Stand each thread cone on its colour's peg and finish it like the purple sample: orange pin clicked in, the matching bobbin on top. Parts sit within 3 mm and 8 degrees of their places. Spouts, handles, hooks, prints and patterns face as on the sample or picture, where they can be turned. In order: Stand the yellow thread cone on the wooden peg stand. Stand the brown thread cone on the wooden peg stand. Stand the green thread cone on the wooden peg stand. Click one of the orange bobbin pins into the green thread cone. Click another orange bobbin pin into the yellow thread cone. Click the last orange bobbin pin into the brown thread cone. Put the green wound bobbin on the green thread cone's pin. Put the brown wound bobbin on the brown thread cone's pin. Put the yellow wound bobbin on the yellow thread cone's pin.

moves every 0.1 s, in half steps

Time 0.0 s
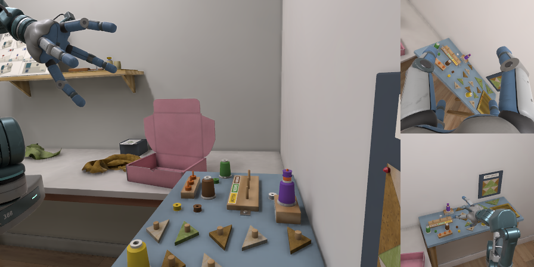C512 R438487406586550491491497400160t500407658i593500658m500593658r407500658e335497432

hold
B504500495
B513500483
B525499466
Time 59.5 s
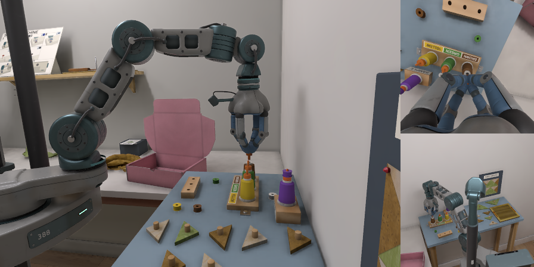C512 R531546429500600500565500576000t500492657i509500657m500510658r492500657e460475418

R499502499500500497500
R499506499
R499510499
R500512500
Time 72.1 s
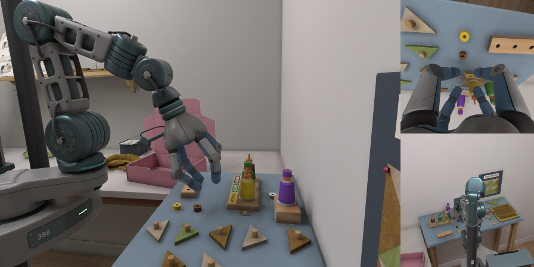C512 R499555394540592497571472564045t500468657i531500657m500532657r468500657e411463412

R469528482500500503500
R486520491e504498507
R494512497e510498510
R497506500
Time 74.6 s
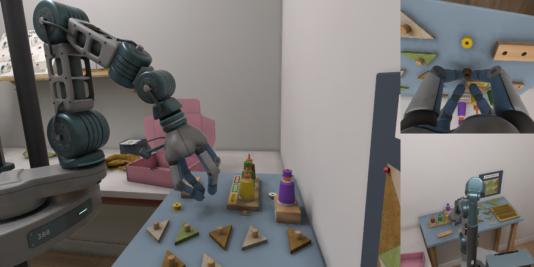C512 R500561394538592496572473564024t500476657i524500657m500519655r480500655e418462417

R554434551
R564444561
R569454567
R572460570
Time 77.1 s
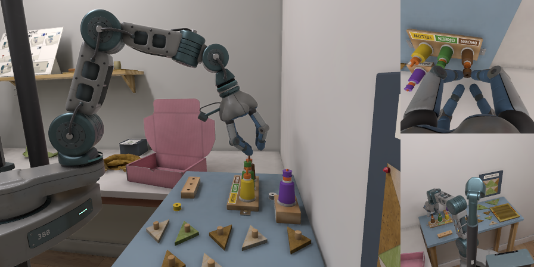C512 R534546428538592496572473564026t500476657i524500657m500521656r478500655e440467424

R500510500
R500510500
R500512500
R500512500
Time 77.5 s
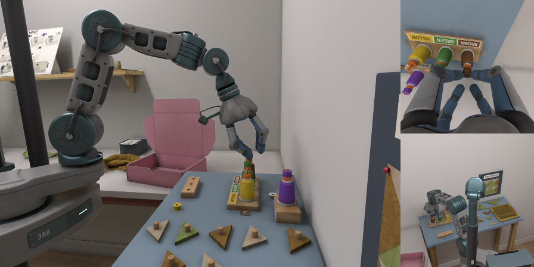C512 R534548428538592496572473564026t500476657i524500657m500521656r478500655e441467424

R500510500
R500510500
R500508500
R500506500
R500500500
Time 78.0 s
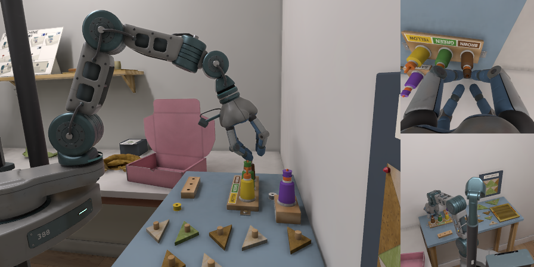C512 R535550428539592496572473564026t500476656i524500657m500521656r478500655e441467424

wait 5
Rt500501500i498500499
Rt500501500i499500500
Rt500498500i502500500m500502500r498500500
Rt500497500i504500500m500504500r497500500
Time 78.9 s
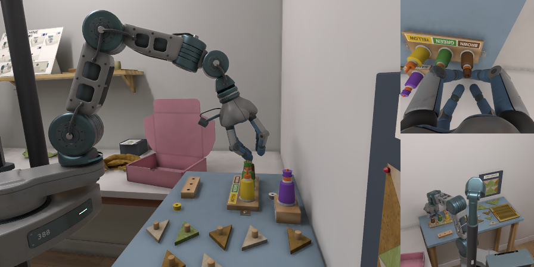C512 R534549428538592496572473564028t500474657i525500657m500522656r477500655e441467424

Rt500497500i503500500r497500500
hold
Ri502500500m500503500r498500500
Rt500499500m500504501r497500501
R499490499t500496500i504500500m500506501r494500501
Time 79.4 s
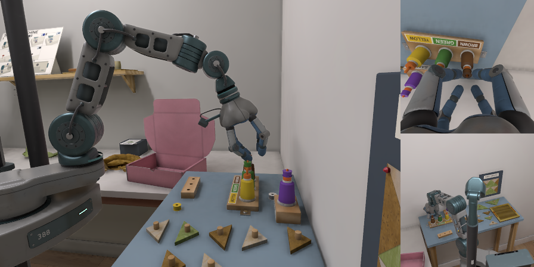C512 R534550428538592496572473564035t500472657i528500657m500526656r474500656e441467424

R499474499m500506502r494500502
R489464491
R468466478
R444480465501500501500
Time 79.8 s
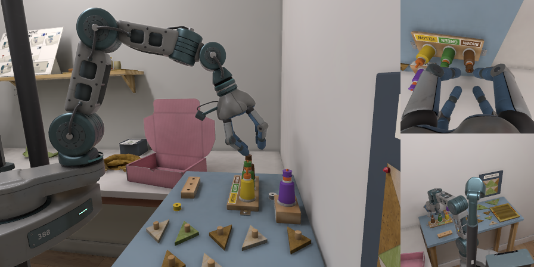C512 R531544426538592496572473564044t500468657i531500657m500531658r469500657e437465423

R426498454t500500501
R418512446500498503500
R414520444
R415526446500498503500
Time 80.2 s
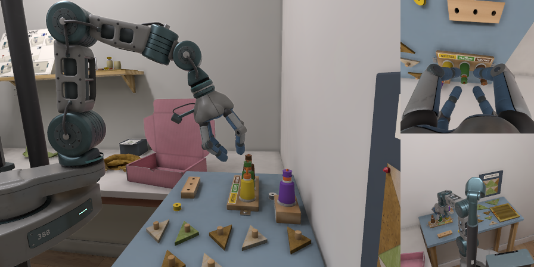C512 R515545416538592497571473565044t500468658i532500657m500532658r469500657e421462420

R415530446
R416532447500498503500
R416534447
R422536450e459508520
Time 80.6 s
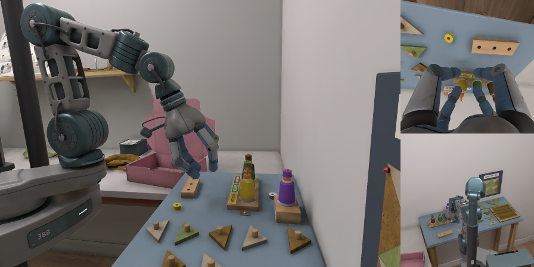C512 R497552404538593497571473566044t500468658i532500657m500532658r469500657e407463420

R430534456500500503500e475506532
R446530466e491504534
R464522477500500503500e502502526
R479514487e507498516
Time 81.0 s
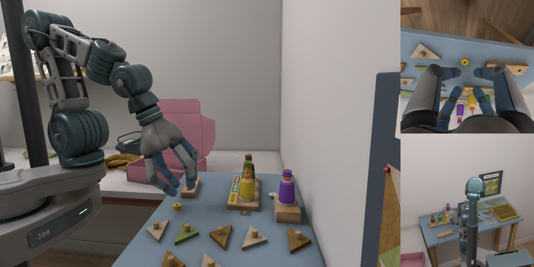C512 R485558397537593498571474566044t500468658i532500657m500532658r469500657e404464427

R490508493e507496507
R496506496e506498503
R497502497e503498500
hold
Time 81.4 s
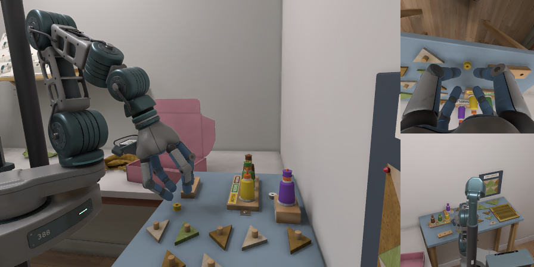C512 R483560396536593498571474566044t500468658i532500657m500532658r469500657e405464428

hold
hold
hold
R510518499
R518534499e540492481
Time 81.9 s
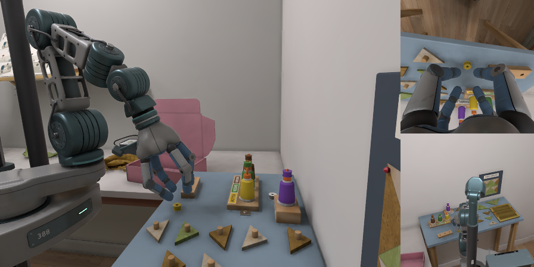C512 R484561396536593498571474566044t500468658i532500657m500532658r469500657e406463427

R516540499e541492485
R504532502t500506500i495500501m500495500r505500500e530496491
R500522500i491500501e517498495
R499514499t500506500i496500501m500494500r505500500e510500499
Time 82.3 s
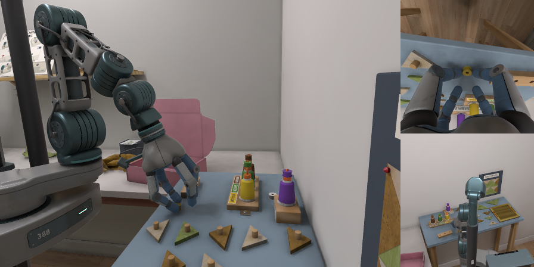C512 R486568395536593498571474566037t500472658i528500658m500529658r471500657e413462424

R500506500t500505500i494500500m500494500r505500500
R499506501t500501500i498500500m500499500r501500500
Rt500503498i494500497m500495498r505500498
Rt500505497i491500496m500494497r506500497
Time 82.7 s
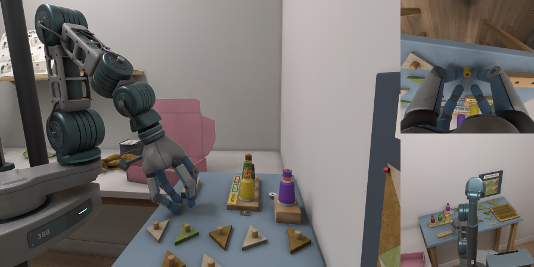C512 R486568395536593498571474566030t500475658i524500658m500524657r475500657e414462424

hold
Ri493500497
R500500500t500504499
R503482500
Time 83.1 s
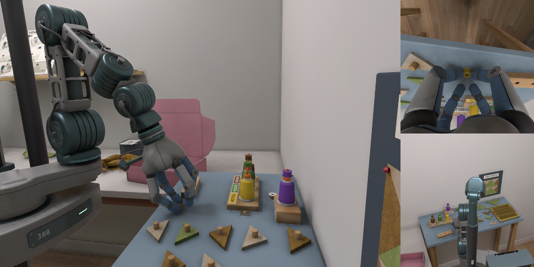C512 R486569395536593498571474566024t500476657i523500657m500519655r480500655e414462424

R511462500t500503499i495500498m500501500r499500500
R535442502t500502499i497500499m500503501r497500501
R562434504
R582438505t500503499e534502489
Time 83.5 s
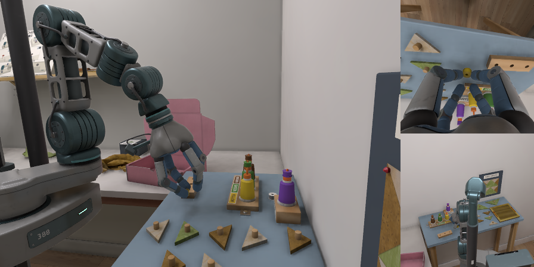C512 R493558396536593497571474566027t500475657i524500657m500521655r479500655e413462425

R590444505
R596448508t500504499i495500499m500499500r501500500
R599454505500500500500i496500499m500501500r500500501
R595464506t500503499
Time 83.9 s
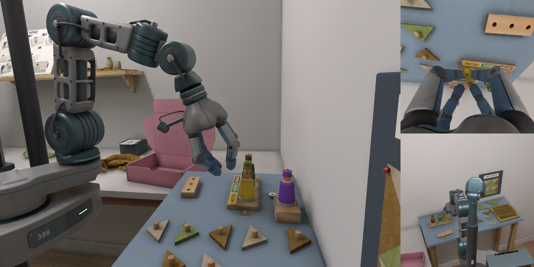C512 R510548397535594497571475566027t500475657i524500657m500521656r478500656e425464421

R586472506m500501500r499500500
R565484504
R541498502
R520504500t500504499i495500498m500499500r501500500
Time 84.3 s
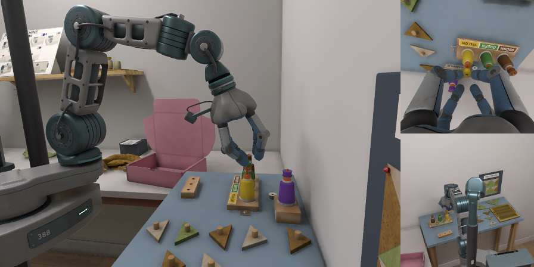C512 R527543399535594497571475566028t500475657i524500658m500522656r478500656e436466417

R508506500t500503499i496500498r501500500
hold
hold
Rm500501500r499500500
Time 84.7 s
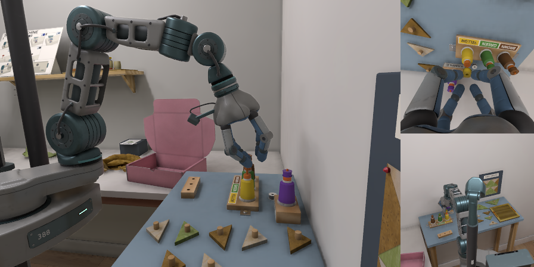C512 R528544399535593497571475566027t500475657i524500657m500521656r478500656e437466417

hold
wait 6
R500502500
hold
R501506499
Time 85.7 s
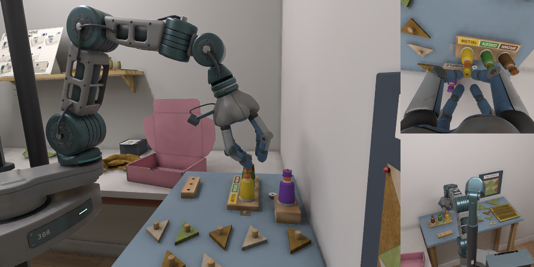C512 R528544399536593497571475566028t500475657i524500657m500522656r477500656e437466417

R501508499
R500512500
R500512500
R500512500
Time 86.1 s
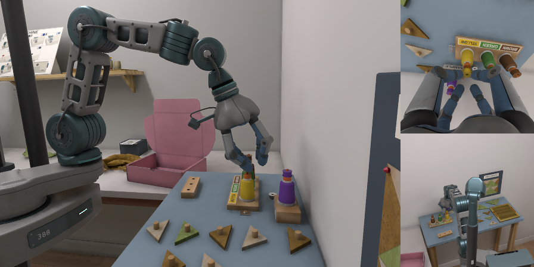C512 R529547399536593497571475566028t500475657i524500657m500522656r477500656e438467417

R500512500
R500512500
R500512500
R499510499
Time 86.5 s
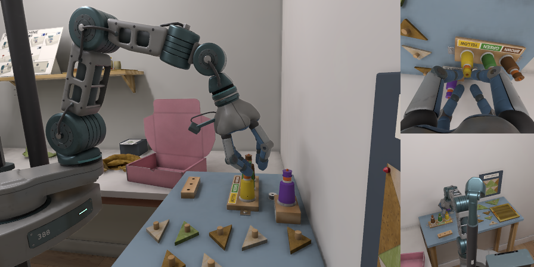C512 R529549399535593498571475566028t500475657i524500657m500522656r477500656e438467416

R499510499
hold
R500500500
hold
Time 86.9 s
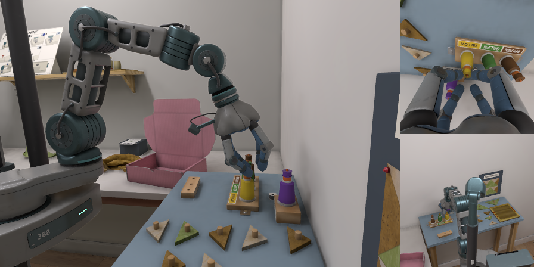C512 R528549399536593497571475566027t500476657i524500657m500522656r477500656e438467416

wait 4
Ri496499499m500499500r501500500
Rt500501500i498500500
Rt500499500i501500500m500501500r499500500
Rt500497500i503500500m500503500r497500500
Rt500496500i504500500m500504500r496500500
hold
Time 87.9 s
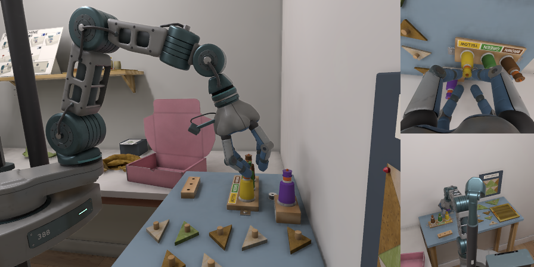C512 R528550399535594497571475566033t500472657i527500657m500524656r475500656e438467416

Rm500502500
Rt500499500i502500500m500503501r498500501
Rt500498500i503500500m500505501r496500501
R500486500t500497500i503500500m500505501r495500501
R499468501m500504501
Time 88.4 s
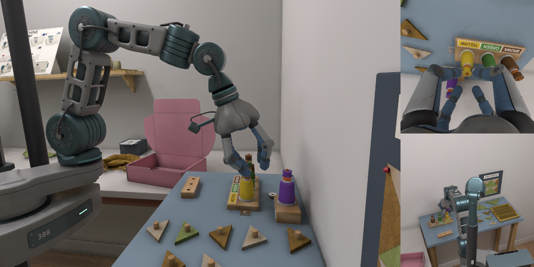C512 R528548399535593497571475566041t500469658i531500658m500530657r471500657e438467416

R486448505t500487500i513500500m500514501r485500501
R466436513t500477500i524500500m500524501r476500501
R444434523499500499500m500522500r478500500
R430440528
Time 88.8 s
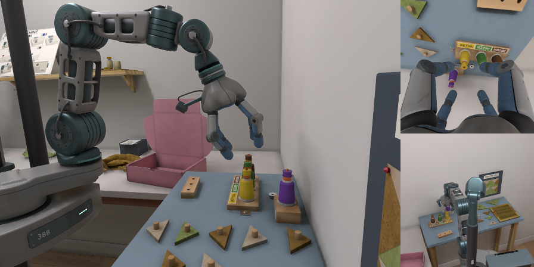C512 R520535402537593497571474566084t500448658i551500658m500551658r449500658e429464420

R429450529
R436462525501500499500i502500500
R451474519
R469484513
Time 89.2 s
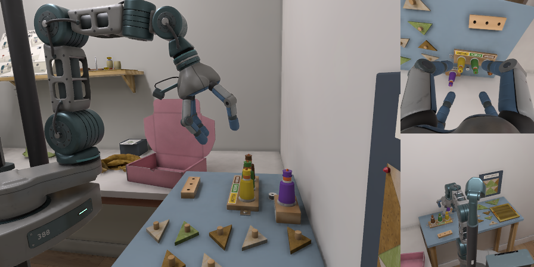C512 R508527407538592497570473566089t500446657i555500658m500554657r446500657e414462425

R483492508
R490496504
R494498500
hold
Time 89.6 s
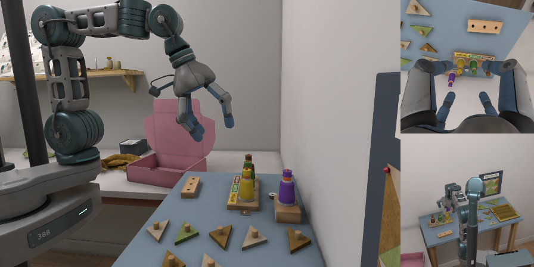C512 R506526408537593497571473566089t500446657i555500658m500554657r446500657e411462426

hold
hold
hold
hold
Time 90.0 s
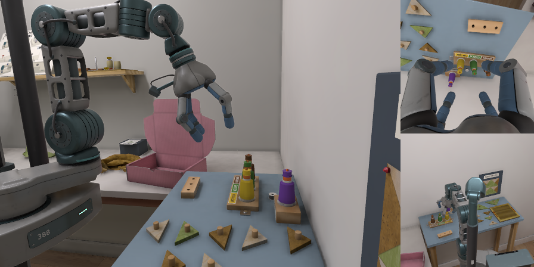C512 R506526408537593497571473566089t500446657i555500658m500554657r446500657e411462426

hold
hold
hold
hold
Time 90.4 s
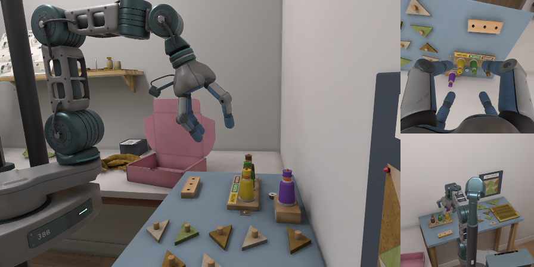C512 R506526408537593497571473566089t500446657i555500658m500554657r446500657e411462426

done
